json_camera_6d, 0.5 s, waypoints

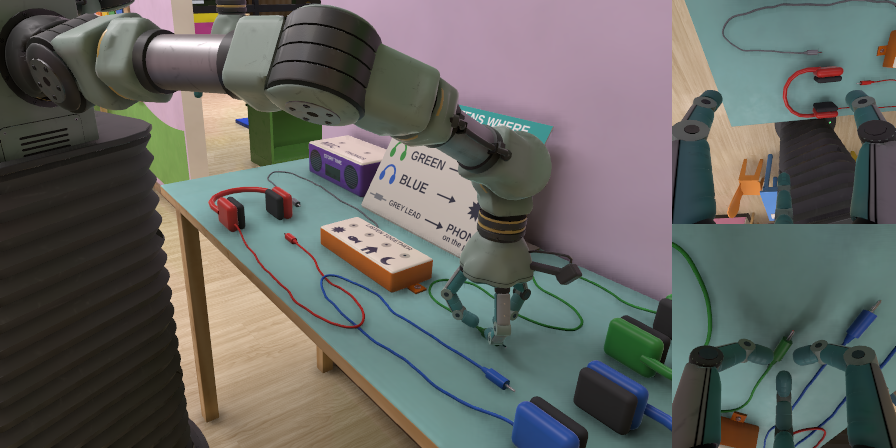R 210 148 753, 0 91 40, -87 20 -45, 24, tips 0 -21 132, 17 10 132, -17 10 132. L -211 -289 1150, 0 92 40, 84 22 -50, 142, tips 0 82 147, 71 -41 147, -71 -41 147. Camera 1196, 0 -92 -40
{"right": {"position": [0.210, 0.148, 0.753], "rotation": [0.492, 0.354, -0.795, -0.870, 0.196, -0.451], "gripper": 0.024, "thumb": [0.000, -0.021, 0.132], "index": [0.017, 0.010, 0.132], "middle": [-0.017, 0.010, 0.132]}, "left": {"position": [-0.211, -0.289, 1.150], "rotation": [0.546, -0.334, 0.769, 0.838, 0.222, -0.498], "gripper": 0.142, "thumb": [0.000, 0.082, 0.147], "index": [0.071, -0.041, 0.147], "middle": [-0.071, -0.041, 0.147]}}

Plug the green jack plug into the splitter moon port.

{"right": {"position": [0.210, 0.169, 0.763], "rotation": [0.492, 0.353, -0.795, -0.870, 0.197, -0.451], "gripper": 0.024, "thumb": [0.000, -0.020, 0.133], "index": [0.017, 0.010, 0.133], "middle": [-0.017, 0.010, 0.133]}, "left": {"position": [-0.212, -0.289, 1.150], "rotation": [0.546, -0.335, 0.768, 0.838, 0.222, -0.499], "gripper": 0.142, "thumb": [0.000, 0.082, 0.147], "index": [0.071, -0.041, 0.147], "middle": [-0.071, -0.041, 0.147]}}
